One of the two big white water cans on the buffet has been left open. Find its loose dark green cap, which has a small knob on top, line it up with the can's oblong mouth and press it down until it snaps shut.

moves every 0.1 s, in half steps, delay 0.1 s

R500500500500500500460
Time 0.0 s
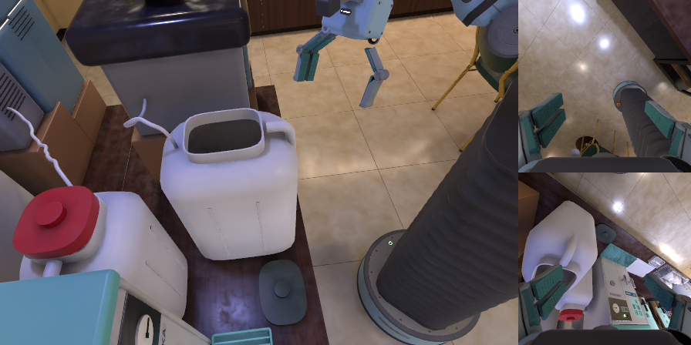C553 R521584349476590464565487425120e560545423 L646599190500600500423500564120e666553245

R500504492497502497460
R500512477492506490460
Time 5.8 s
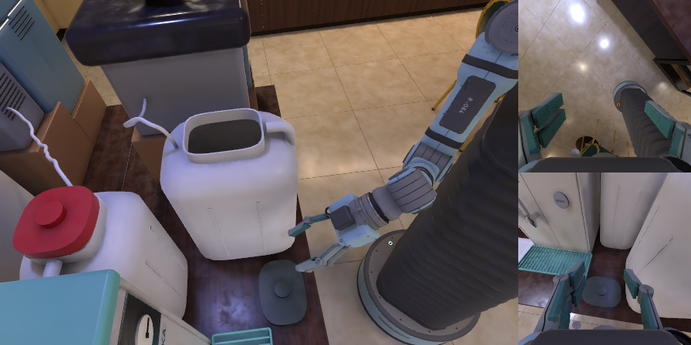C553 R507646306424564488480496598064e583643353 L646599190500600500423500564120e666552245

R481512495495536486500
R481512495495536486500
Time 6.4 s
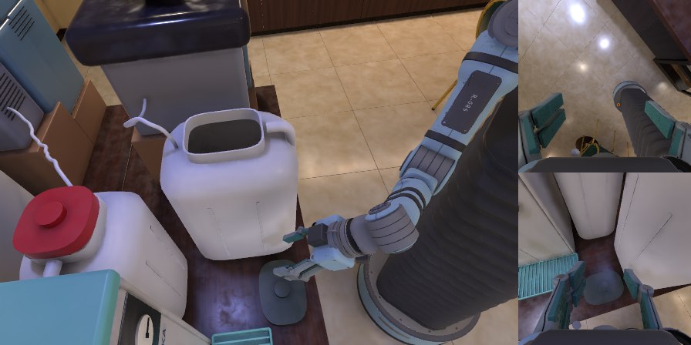C553 R499651304437576516524500597064e572629338 L646599189500600500423500564120e666553245

R484508500496532491500
R488506499496526491500
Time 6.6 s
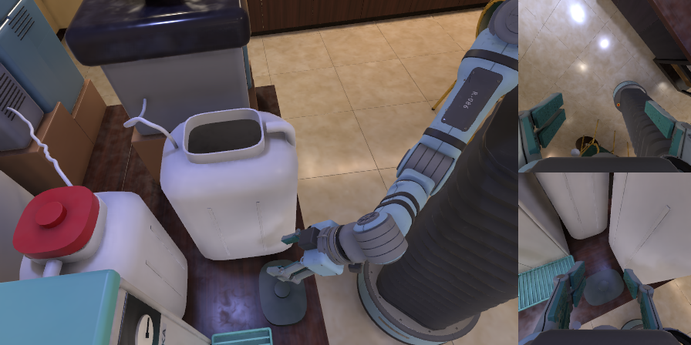C553 R497652304442578523537500593064e568623335 L646599189500600500423500564120e666553245

R492504500496518493500
R496502501497514495500
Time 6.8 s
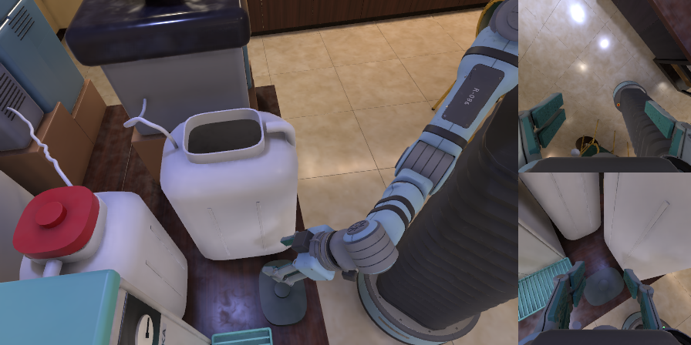C553 R496653304446580526543500590064e566620333 L646600189500600500423500564120e666553245

R498500501
hold
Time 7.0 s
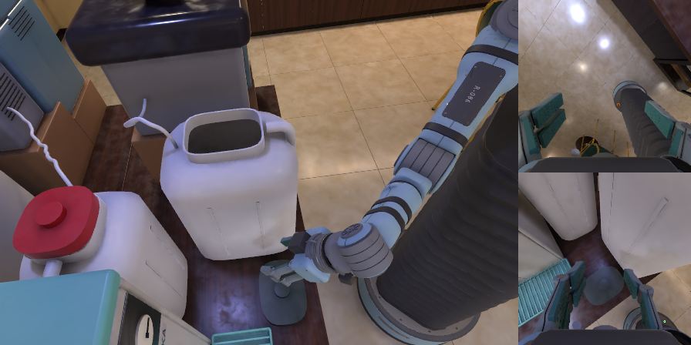C553 R496653304448581528547500588064e565618333 L646599189500600500423500564120e666553245

hold
hold
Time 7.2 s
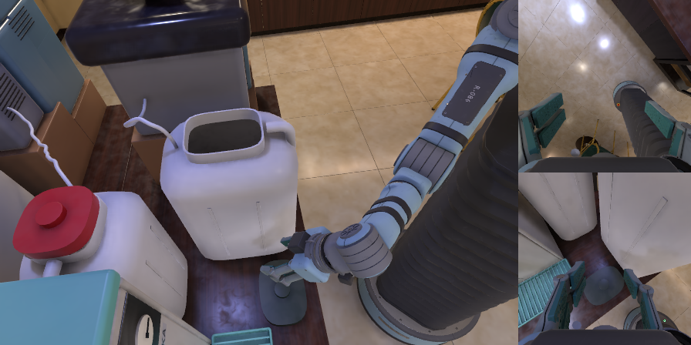C553 R496653304448581527546500589064e565618333 L646599190500600500423500564120e666553245

R500502500 L500502500
R500510500e500512500 L500510500e500510500
R500524500e500526500 L500522500e500524500
